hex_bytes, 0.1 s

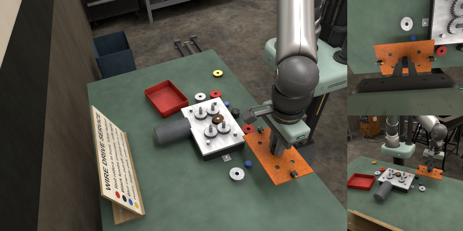R 194 546 391, 0 100 0, -30 0 96, 14. Camera 648, -8 71 70, 99 12 0

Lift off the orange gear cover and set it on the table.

7A97468B4800800800FF6
